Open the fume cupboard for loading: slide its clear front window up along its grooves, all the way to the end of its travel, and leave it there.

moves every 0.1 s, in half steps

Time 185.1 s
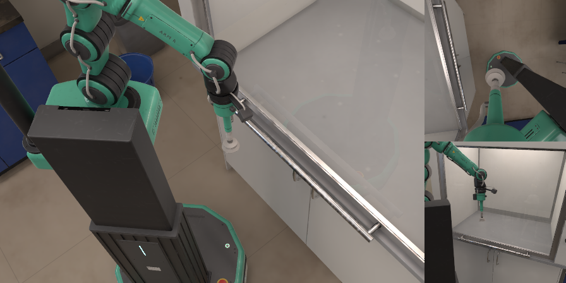C556 R479762419500599487420492441040e415652451

R500500503
R515516507498498490500
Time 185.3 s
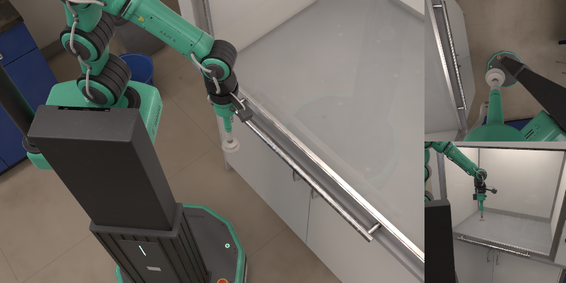C556 R479762419500599487420493441040e415652451

R537538515493494476500
R552556525494492466500
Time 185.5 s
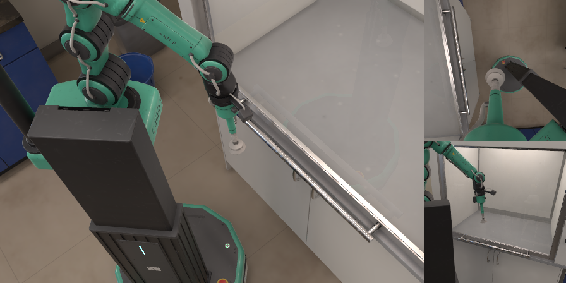C556 R484767421510598485421499439040e415653451

R560562531495492462500
R561562532499490460500
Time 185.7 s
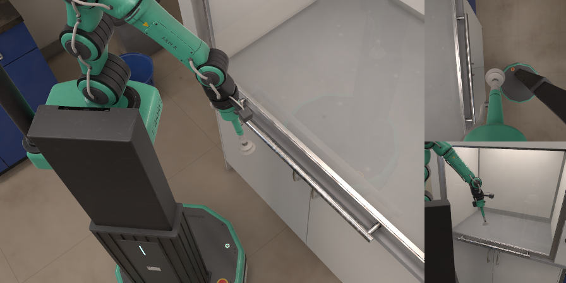C556 R490774424524596484423509436040e417653451

R560562534502488460500
R548552529502490466500
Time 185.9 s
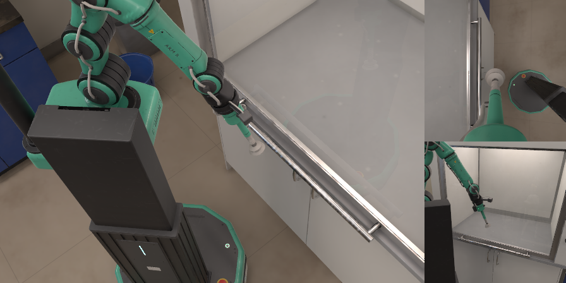C556 R496780427537592486428519433040e421654450

R535540526505492475500
R528528523507494479500
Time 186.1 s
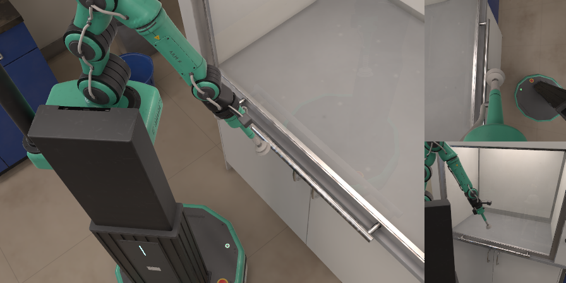C556 R499784430545589489431526432040e425656449

R525526523507494482500
R526528522507492482500
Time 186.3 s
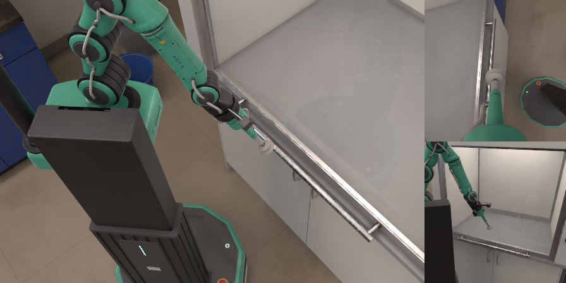C556 R501786432550586492435532431040e429657448

R536538529511488478500
R542544537516486471500
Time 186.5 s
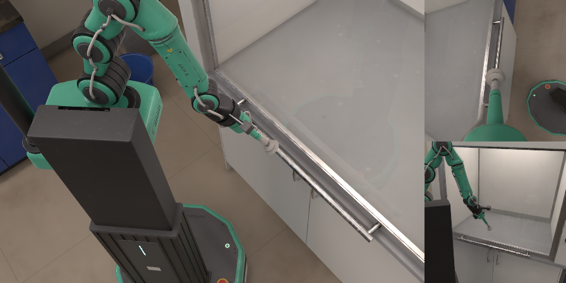C556 R505791435557582498441540430040e435660446

R543546543520484470500
R543544543521482468500
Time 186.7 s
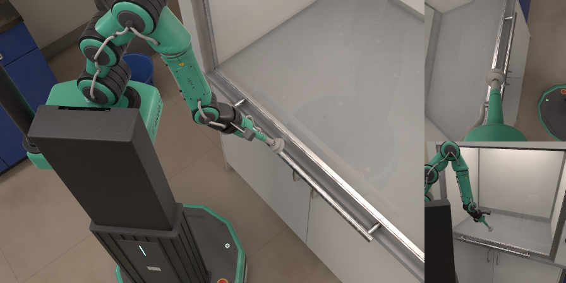C556 R510796439565575508450551430040e443665442

R540540543521482468500
R537536541521482471500
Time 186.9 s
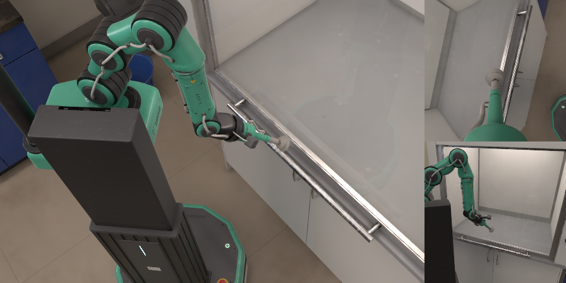C556 R514800444572567517460561432040e451673437

R534532541521482471500
R532528540521482468500
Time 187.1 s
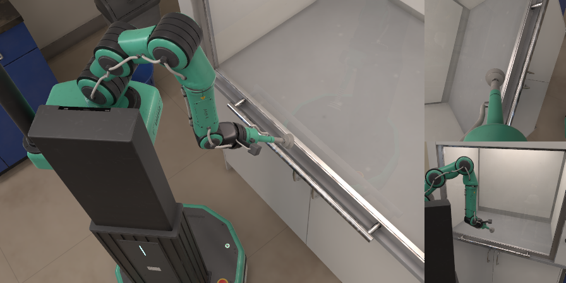C556 R517803448577558527471570435040e458682432

R529526540521482468500
R528522536521484468500
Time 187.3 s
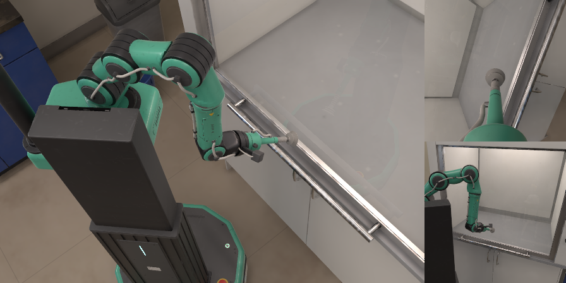C556 R520806451581546536483577439040e463692428

R526520537521484468500
R526516534520484470500
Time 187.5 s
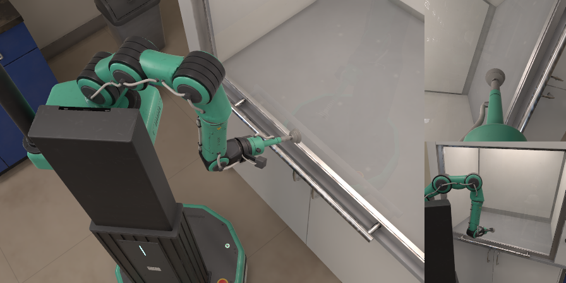C556 R523808455583534544495583444040e467702425

R526512534520484470500
R529508531520484470500
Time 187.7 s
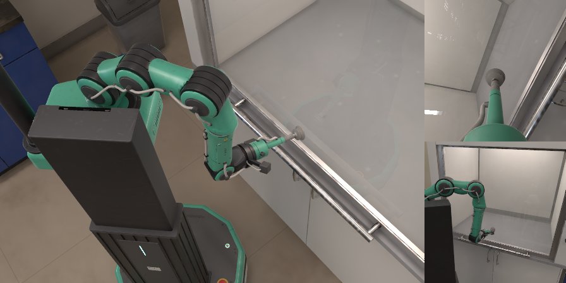C556 R526809458583522551507587451040e470712423

R529504531518484468500
R531500528514484470500
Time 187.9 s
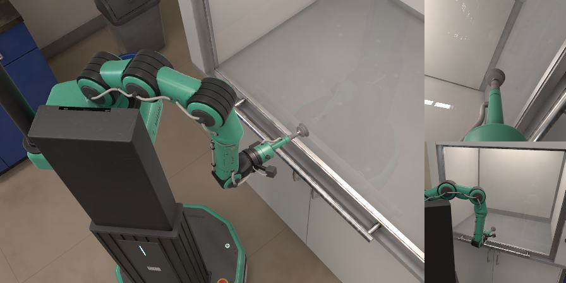C556 R529810461582509557520588457040e472721423

R528498526511488478500
R523498522506492487460
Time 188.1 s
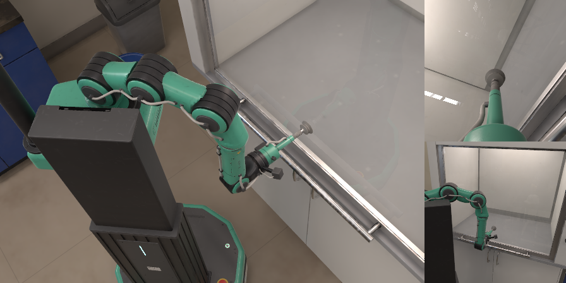C556 R532809463580501560528588462040e473728424

R516498518
R511498512498500499500
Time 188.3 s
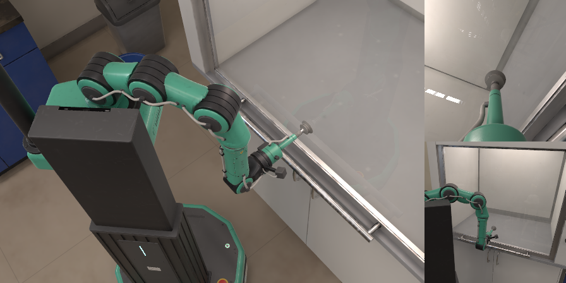C556 R534809465579500561530588462000e474730425

hold
hold
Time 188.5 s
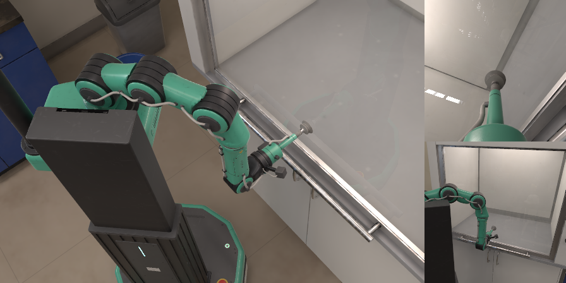C556 R534809465579500561530588462000e474730426

hold
hold
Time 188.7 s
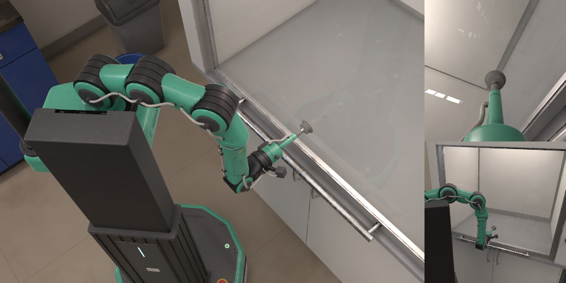C556 R534809465579500561530588462000e475730426

R505488507
R505468507
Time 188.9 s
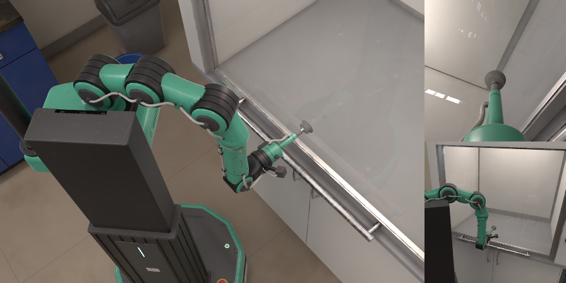C556 R534808465579500561529588462000e475729426

R505436507
R505410507
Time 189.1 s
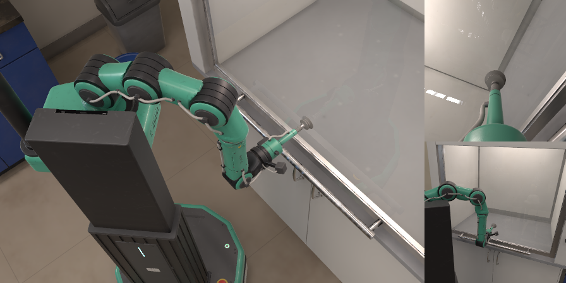C556 R534801465579500561529588462000e474724427

R505390507
R505380507
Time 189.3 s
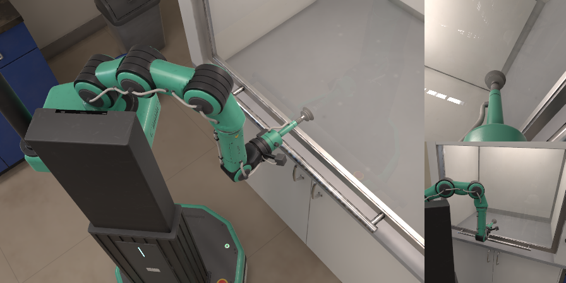C556 R534790465579500561529588462000e473714427

R505374507
R505372507
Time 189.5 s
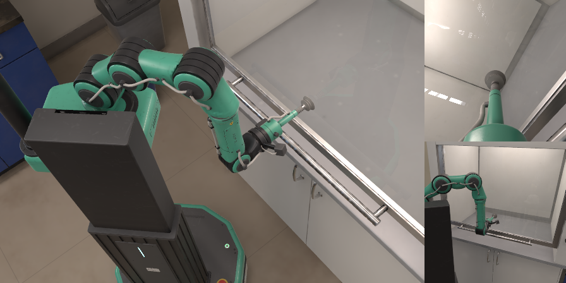C556 R534778465579500561529588462000e469702429

R504372508
R504374508
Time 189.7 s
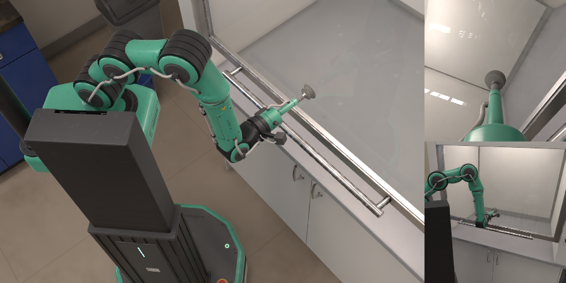C556 R534765465579500561529588462000e464690431

R504376508
R504374508
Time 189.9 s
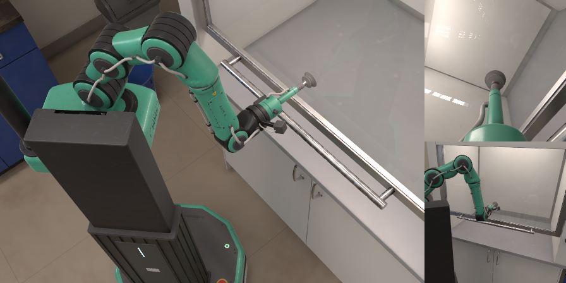C556 R534753465579500561529588462000e458680434

R504372508
R504376508
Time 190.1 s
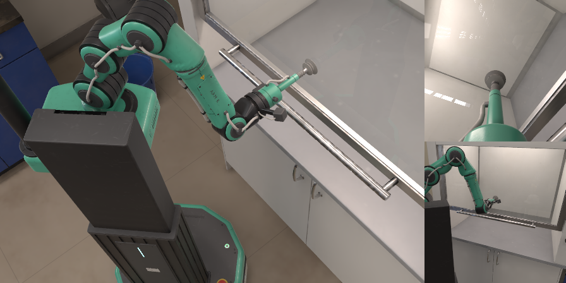C556 R534741465579500561529588462000e450671437

R504396508
R504420508
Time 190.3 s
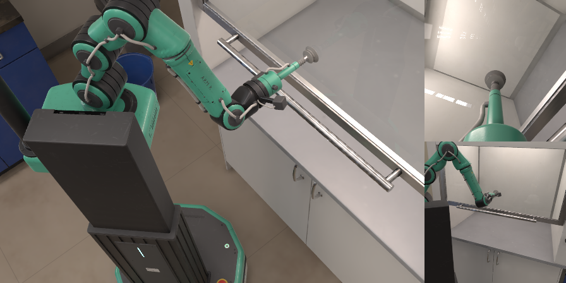C556 R534731465579500561529588463000e442665440

R504440508
R502454507
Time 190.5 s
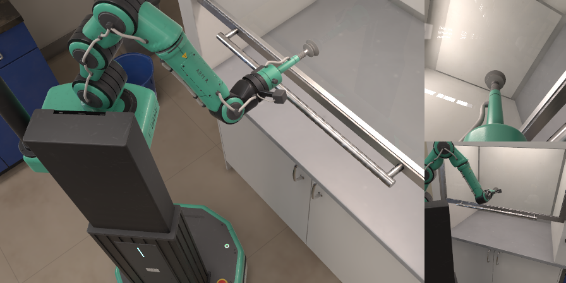C556 R534727465579500561529588462000e438662442

R502468507
hold
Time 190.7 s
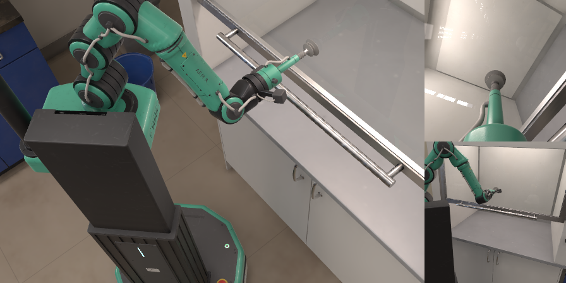C556 R534727465579500561529588463000e438662442

hold
R505474507
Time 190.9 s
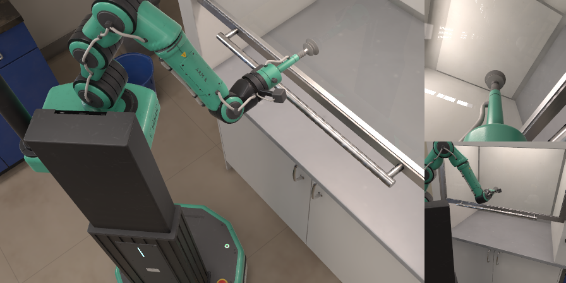C556 R533726465579500561529588463000e437662442

R505474507497500497530
R500474503
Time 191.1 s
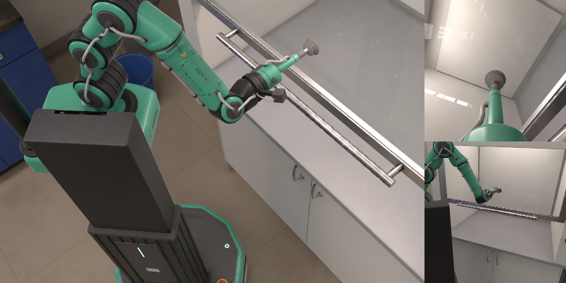C556 R533726465579500561529588462000e437662442

R494474498497502500500
R479476488490510510500
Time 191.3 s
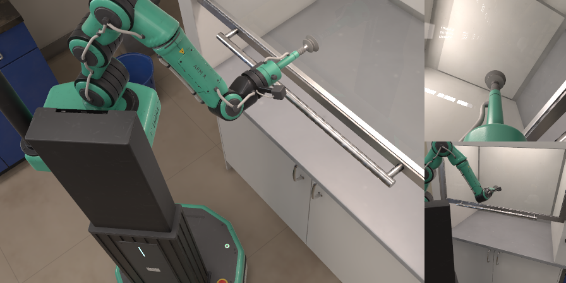C556 R533723465579501561529588461040e435661442

R460496473482520522500
R442496455480526525500
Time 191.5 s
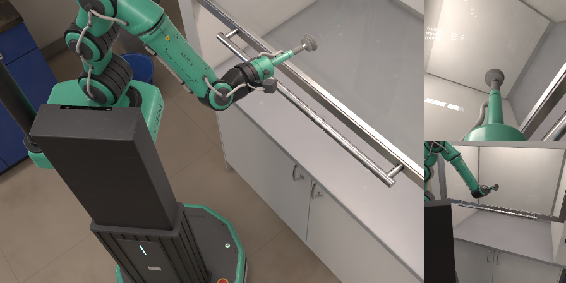C556 R529723462584511554519586453040e426657445

R432498447481526526500
R435500447481526526500
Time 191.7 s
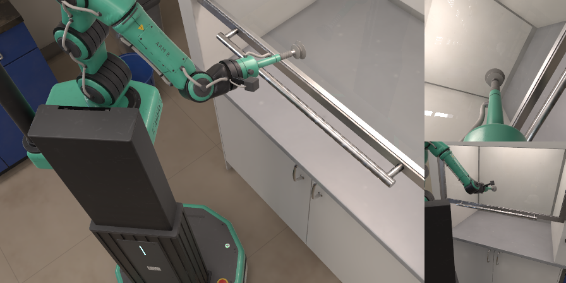C556 R522723456587522545506584447040e414653450

R443506450480526528500
R458510453479524529500
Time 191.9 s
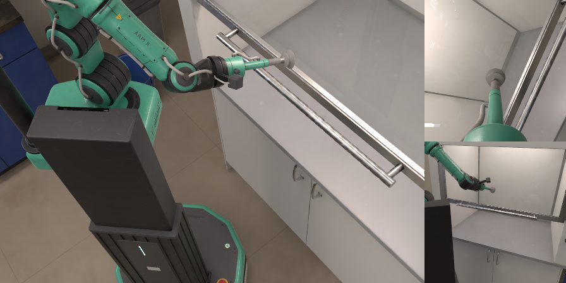C556 R516724450588533535493580441040e403652455

R473510454480522528500
R487508459482518524500
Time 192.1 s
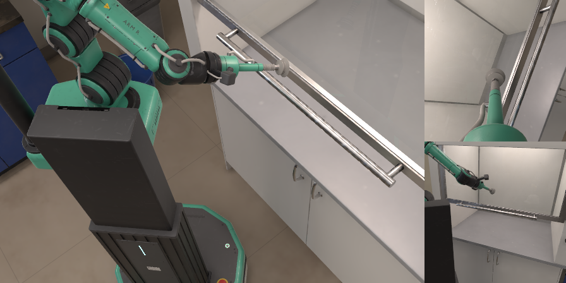C556 R513725446587543526481575436040e396652459

R495506465486514520500
R502502478490510512500
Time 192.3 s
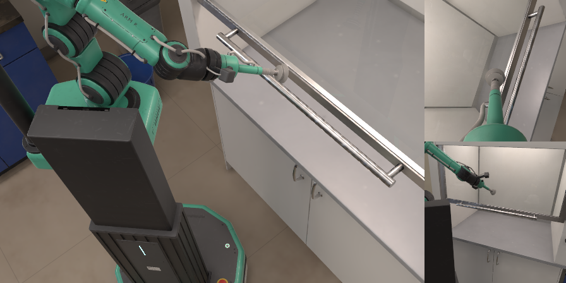C556 R513725442585550520474570434040e393653460

hold
hold
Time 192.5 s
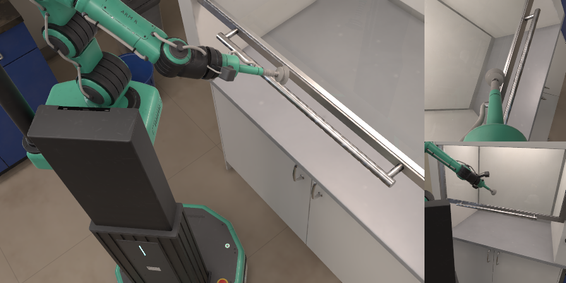C556 R513725441584551518472569433040e392653460

hold
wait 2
R503500505
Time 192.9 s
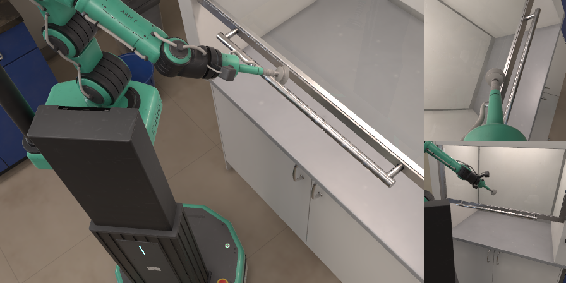C556 R513725442584551518472569433040e392653460

hold
hold
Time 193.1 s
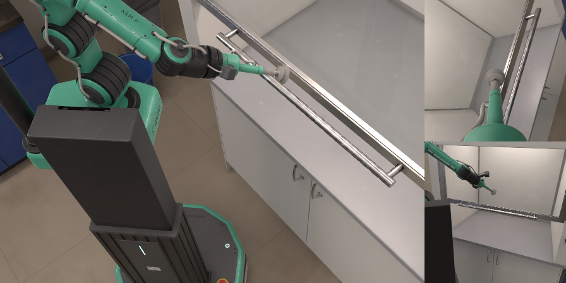C556 R513725442584551518472569433040e392653460

hold
hold
